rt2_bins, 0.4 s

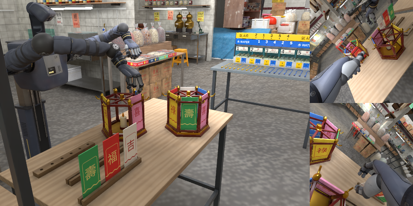R 676 -78 284, 6 -5 -100, 98 -18 6, 30, tips 15 24 124, 24 69 125, 6 69 125, -10 40 66, -22 39 59. L 455 333 351, 0 0 -100, -86 51 0, 0, tips 64 -96 80, 22 -63 93, 5 -64 98, -12 -60 93, -30 -54 80. Base. Camera 1205 -1152 652, -34 87 -34, 93 36 -1

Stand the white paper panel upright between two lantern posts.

0 152 59 126 132 129 126 177 128 128 128 128 128 128 128 128 128 128 128 128 128 128 128 128 128 128 128 128 128 255 128 128 128 128 128 128 128 128 128 128 128 128 128 128 128 128 128 128
